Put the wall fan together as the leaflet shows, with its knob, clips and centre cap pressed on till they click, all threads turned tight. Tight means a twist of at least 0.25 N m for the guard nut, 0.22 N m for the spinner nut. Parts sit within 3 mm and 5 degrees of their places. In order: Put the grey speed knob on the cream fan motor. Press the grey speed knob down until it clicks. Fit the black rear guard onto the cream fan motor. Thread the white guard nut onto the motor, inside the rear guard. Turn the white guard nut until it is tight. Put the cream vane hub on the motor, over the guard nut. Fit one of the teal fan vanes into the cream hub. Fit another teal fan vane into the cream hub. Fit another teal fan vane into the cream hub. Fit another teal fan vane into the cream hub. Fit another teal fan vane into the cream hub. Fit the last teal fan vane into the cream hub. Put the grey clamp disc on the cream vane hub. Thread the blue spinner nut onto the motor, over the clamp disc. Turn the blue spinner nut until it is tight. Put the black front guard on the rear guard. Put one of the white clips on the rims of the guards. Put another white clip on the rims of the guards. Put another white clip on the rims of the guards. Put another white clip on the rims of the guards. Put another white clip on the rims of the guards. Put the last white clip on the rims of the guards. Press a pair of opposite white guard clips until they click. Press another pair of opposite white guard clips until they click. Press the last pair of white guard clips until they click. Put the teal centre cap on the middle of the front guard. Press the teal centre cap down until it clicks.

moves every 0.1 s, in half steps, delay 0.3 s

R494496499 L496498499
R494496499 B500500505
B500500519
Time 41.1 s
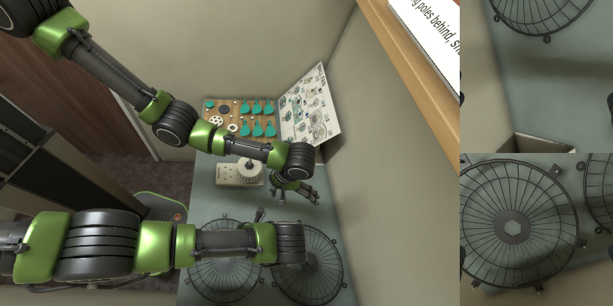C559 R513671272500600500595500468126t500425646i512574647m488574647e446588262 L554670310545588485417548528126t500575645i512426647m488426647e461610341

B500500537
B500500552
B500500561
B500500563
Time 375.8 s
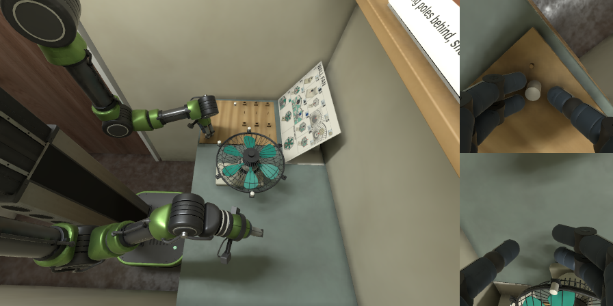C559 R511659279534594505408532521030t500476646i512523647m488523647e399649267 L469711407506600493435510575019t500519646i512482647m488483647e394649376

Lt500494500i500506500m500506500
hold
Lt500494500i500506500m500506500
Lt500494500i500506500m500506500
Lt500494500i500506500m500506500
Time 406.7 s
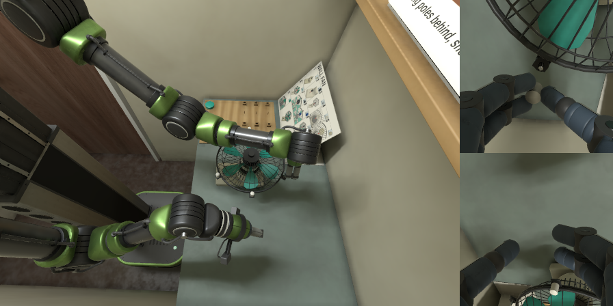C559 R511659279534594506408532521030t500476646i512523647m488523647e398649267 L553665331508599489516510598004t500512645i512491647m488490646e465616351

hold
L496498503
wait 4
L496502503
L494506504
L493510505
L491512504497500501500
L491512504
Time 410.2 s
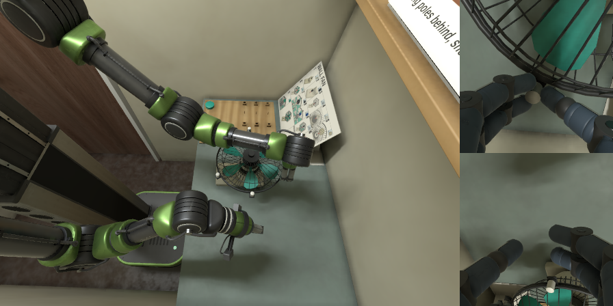C559 R512659283526596506405525517020t500481646i512518647m488518647e404649268 L551673332506599487516512598005t500512645i512491646m488489647e463618353

R511510587496484543500t500507497i500494498m500494498 L522454527493460492500t500501500
R513510588496484543500t500497502i500501501m500502501 L532468539489436487500t500501500i500498500m500498500
R512510585494484542500m500502501 L540484545486418488500i500498500
R513510583494484542500t500496502 L541496543483410489500i500498500
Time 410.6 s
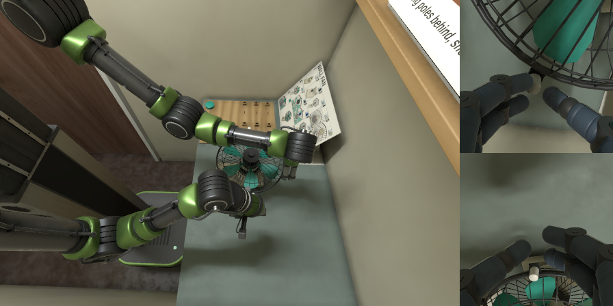C559 R513662296503600505400503509009t500487644i512513645m488513646e420645274 L553668334509599485508514599011t500515645i512488646m488486647e464617353

R510508573493486535500 L539500543485408490500
R507506556495490527500 L534504540484408492500t500501500
R502502535498494517500 L530504538484408492500
L525504535483408494500
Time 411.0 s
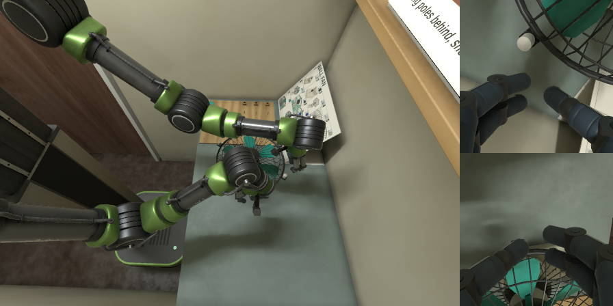C559 R515664310480598501402480501014t500484646i512515646m488515646e434639281 L560667341523596485464523590013t500515645i512486646m488485647e470612357

L520502535482408495500
L516502535482408495500i500499500
L509502536482408495500
L503502538482408495500
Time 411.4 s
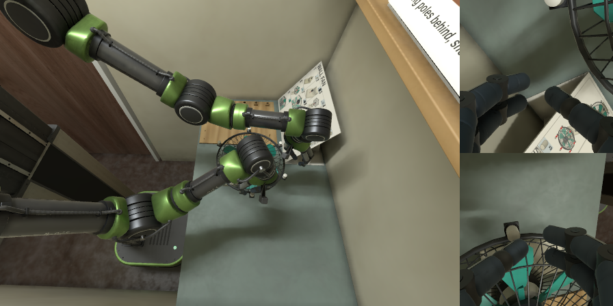C559 R516664314472596499404472498014t500484646i512515646m488515646e439636284 L565667346533594490426532559014t500516645i512486646m488485647e475607360

L497500541481408493500
L490498542480410492500
L482496545480410492500
L473494547479410493500
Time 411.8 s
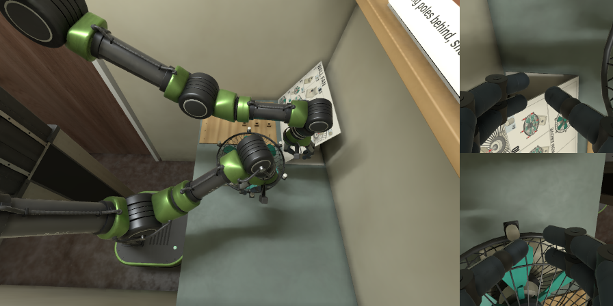C559 R516664314472596500404472498014t500484646i512515646m488515646e439636284 L567668353539592500408538512014t500516645i512485646m488485647e476606364

L464492549479410493500
L456492551479410496500
L447490554480410499500
L440488555481410502500
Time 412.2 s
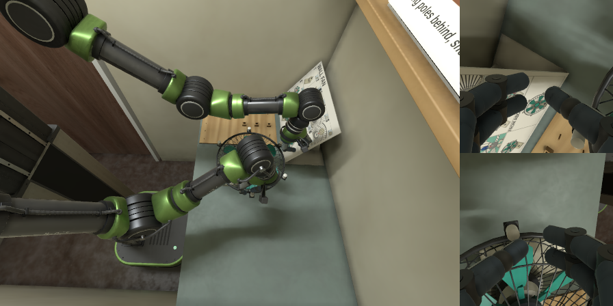C559 R516664314472596500404472498014t500484646i512515646m488515646e439636284 L564667360540591510417541462014t500516645i512485646m488485647e470615370

L432486557481410502500
L423484557483410502500
L413482556483408502500
L405480554486406506500
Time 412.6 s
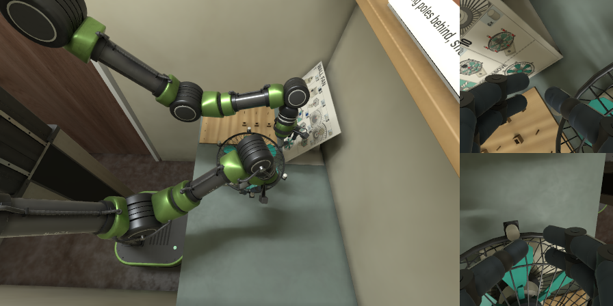C559 R516664314472596500404472498014t500484646i512515646m488515646e439636284 L555666369534592519446535423014t500516645i512485646m488485647e461625375

L397480552488406510500
L391482550490406515500
L388490548492406520500
L392498548494408524500
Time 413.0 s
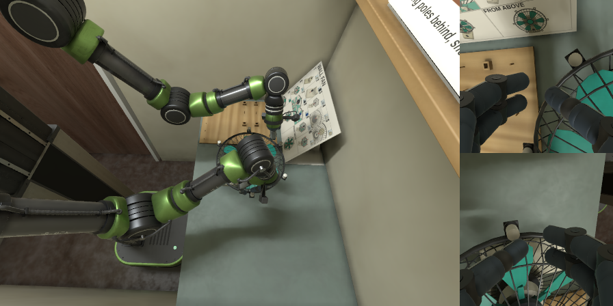C559 R516664314472596500404472498014t500484646i512515646m488515646e439636284 L541663379520595525491527404014t500516645i512485646m488485647e449634379

L410508544497420523500
L435514539500436522500
L460512525502460514500
hold
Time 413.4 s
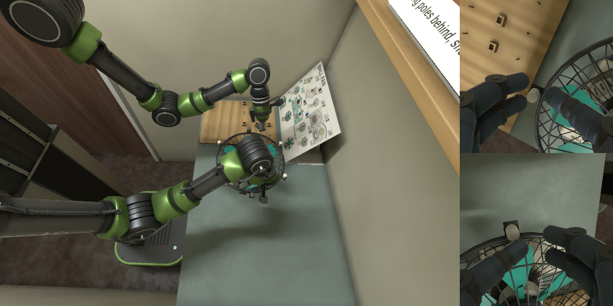C559 R516664314472596500404472498014t500484646i512515646m488515646e439636284 L523662387496597525536525410014t500516645i512485646m488485647e440639381

L491502504501492503500
hold
hold
hold
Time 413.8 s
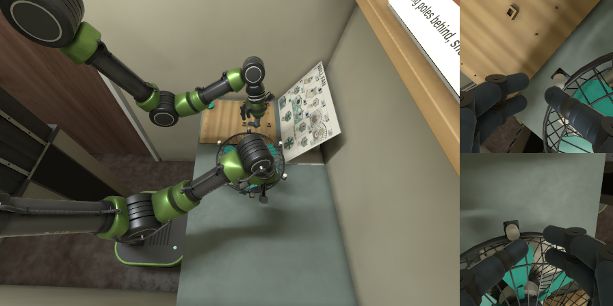C559 R516664314472596500404472498014t500484646i512515646m488515646e439636284 L519664390486596524549527417014t500516645i512485646m488485647e439640382

hold
hold
R498500499 L497498496
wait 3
R498506499 L499506497
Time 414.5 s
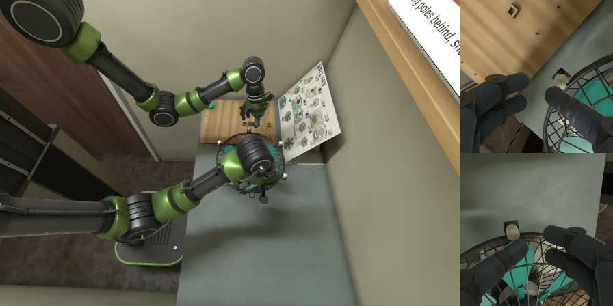C559 R516664314472596500404472498014t500484646i512515646m488515646e439636284 L518664390486596523550528418014t500516645i512485646m488485647e439640382

R497514496 L499512497
R497520496 L497520496
R497522496 L496522498
R499522497 L497524496
R499524497 L499524497
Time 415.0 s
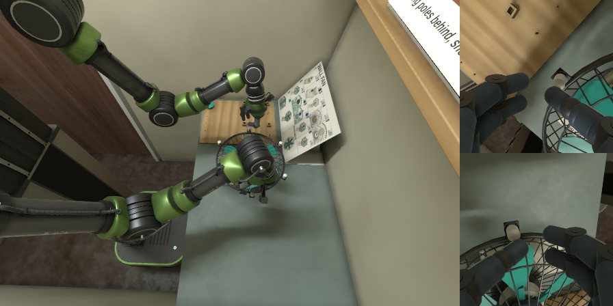C559 R516666314472596500404472498014t500484646i512515646m488515646e438637284 L519666390486596523550528418014t500516645i512485646m488485647e438640382

R501524498 L498524495
R501528498 L498526495t500502501
R501532498 L498530495t500504502
R499536497t500494503 L497534496t500506503
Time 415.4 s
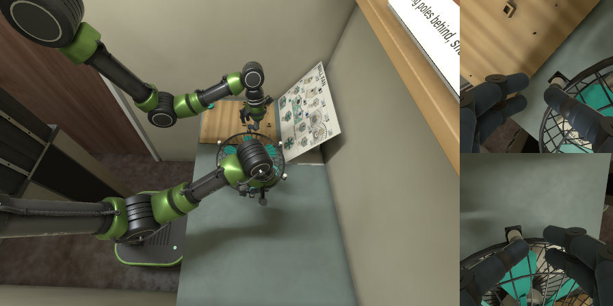C559 R516669314473596500404473498011t500486644i512515646m488515646e438637284 L519669389486596523550527418012t500514644i512485646m488485647e437640381

R496536498t500491504 L496534498t500509505
R495534497t500487506 L496532500t500513506
R494530499t500484507 Lt500515507
R494526499t500480508 L495524502t500519508
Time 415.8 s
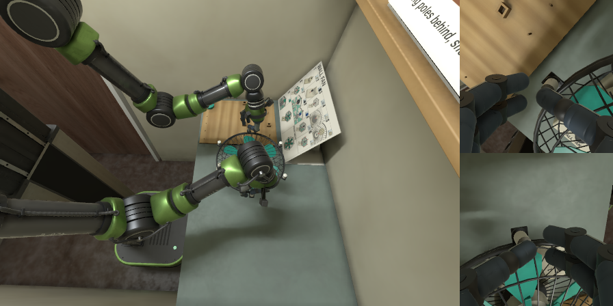C559 R518670314474597500403474498005t500493641i512515646m488515646e438637284 L519670388487596523550527418005t500507641i512485646m488485647e437640381

R491514500t500477509 L495512504t500522509
R489502499t500474509 L494500508t500524509
R488490501t500473509 L495490511t500526509
R491482500t500473508 L495480509t500526508
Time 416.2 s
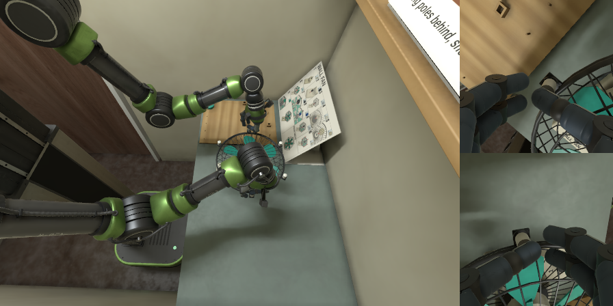C559 R517671314474597500403474498002t500495640i512515646m488515646e438637284 L519671388487596523550527418003t500505640i512485646m488485647e437640381

R496476500t500474507 L498474504t500525506
R500472500t500477505 L501472498
R503478499500498500500 L503476495t500518503
Rt500501499 L499486497t500497499
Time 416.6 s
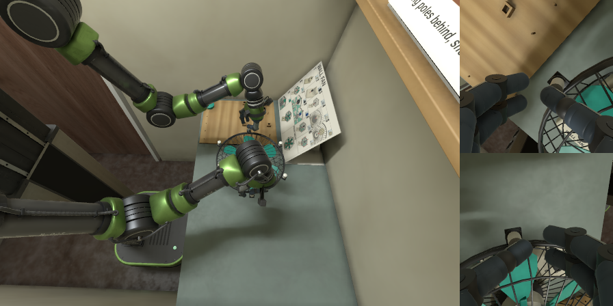C559 R515669314473596499404473498014t500484646i512515646m488515646e438637284 L518669390486596523550527418014t500516647i512485646m488485647e437640382

Rt500515496 Lt500485497
Rt500517496 Lt500484496
Rt500512497
R498498499 Lt500495498
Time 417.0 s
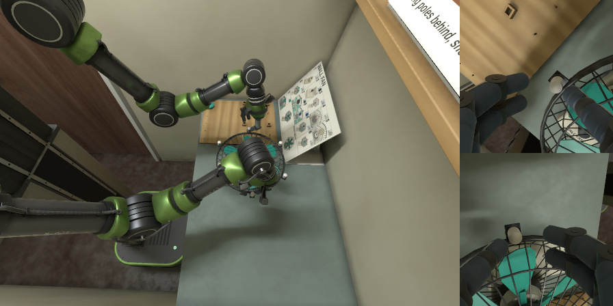C559 R516666314472596499404472498029t500468649i512515646m488515646e438637284 L519666389486596523550528418028t500530649i512485646m488485647e438640382

R508500502500510500500 L492498494500494500500
R521498504500530500500 L476496485500484500500
R533496506500552500500 L455494474500474500500
R542494510501570498500 L439492466500464500500
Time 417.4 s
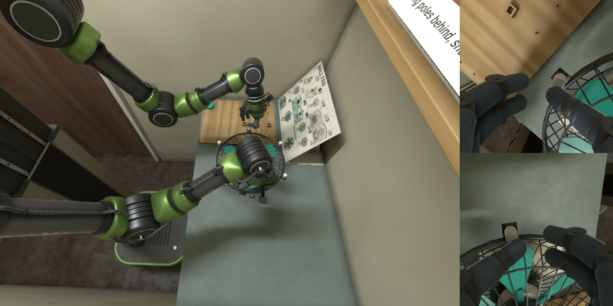C559 R516665314473596499404473498015t500483646i512515646m488515646e439636284 L518665390486596523550527418015t500517646i512485646m488485647e438640382

R549490514499582497500 L427490458500456500500
R551488515499590497500 L421490453500452500500
R553486516499592497500 L416490450500452500500
R552486513499592497500 L415492447500452500500
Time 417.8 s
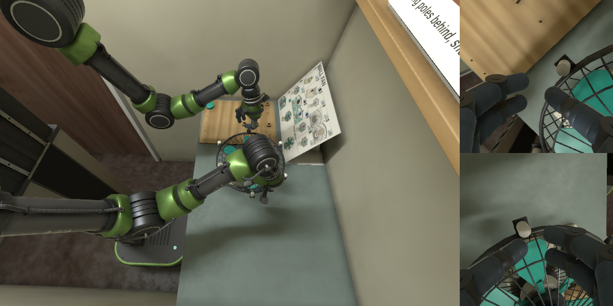C559 R521665315473596507407472525014t500483646i512515646m488515646e444633286 L512664386482596521561527426014t500516645i512485646m488485647e431643380

R552484513499592497500 L414496449499452502500
R550486512500592496500 L417502451499452502500
R550488512501594494500 L425504457500456500500
R550492512502594492500 L438506463500462500500
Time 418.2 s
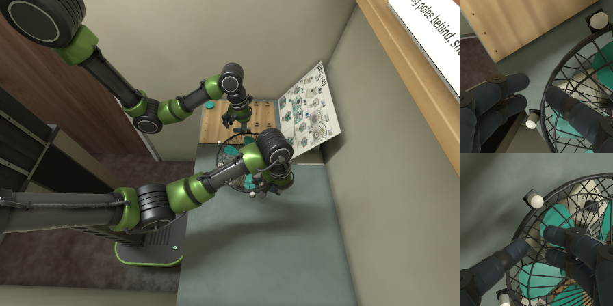C559 R530663318481596519431473567014t500484646i512515646m488515646e452626289 L499663378478596516579527445014t500516645i512485646m488485647e420647377

R553496511505594491500 L455504474500474500500
R554500508506594492500 L474502484
R555506506506592492500
R554508505508592493500
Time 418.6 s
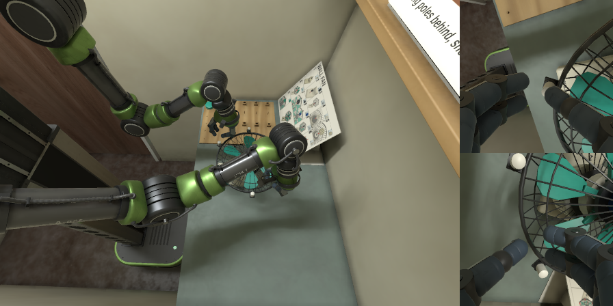C559 R539662321496596526472474592014t500484646i512515646m488515646e458620292 L487664371475596510590527465014t500516645i512485646m488485647e410648376

R551510506510592494500 L496500498502498501500
R546510506512592495500
R540508505512592495500
R535504507511590497500 L496498498500500500500
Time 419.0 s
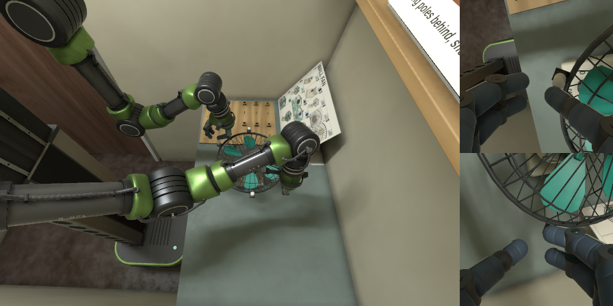C559 R548663323514595528520470593014t500484646i512515646m488515646e464613293 L485664370474596508591527468014t500516645i512485646m488485647e409649376

R528500507513590497500
R519496512513590500500 L498498499
R510492512514590503500
R502488514513588505500
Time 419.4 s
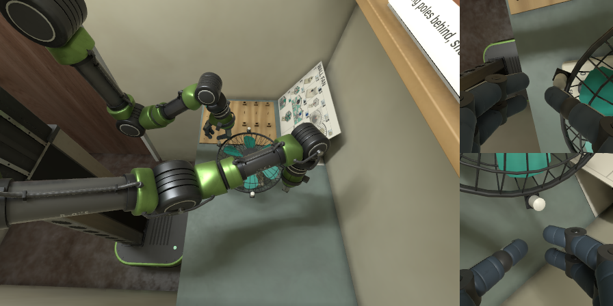C559 R556664324529593523561464570014t500484646i512515646m488515646e469606294 L485664370474596509591528469014t500516645i512485646m488485647e408649376

R494482515514588507500
R489482517513588509500
R483480516512588511500
R479480514511590513500
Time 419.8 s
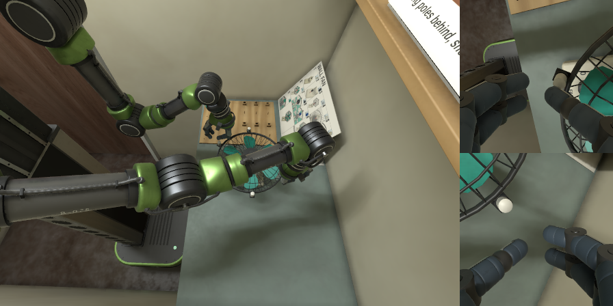C559 R558663326537592513587461530014t500484646i512515646m488515646e471602295 L485664370474596509591528469014t500516645i512485646m488485647e409649376

R476484512508590515500
R473490509506590519500
R472496506503590520500
R476500503503590520500
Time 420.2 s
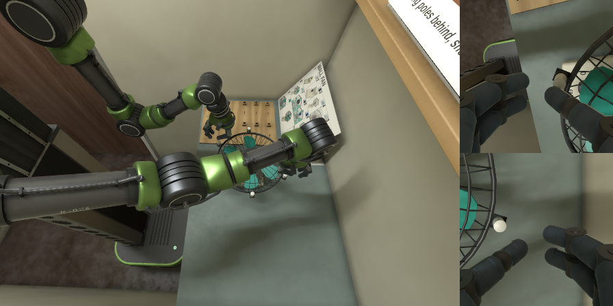C559 R556660329535594501592466482014t500484646i512515646m488515646e471602295 L485664370474596509591528469014t500516645i512485646m488485647e409649376

R479504501502592517500
R486508497502592514500
R488512496502594510500
R491514495501592507500
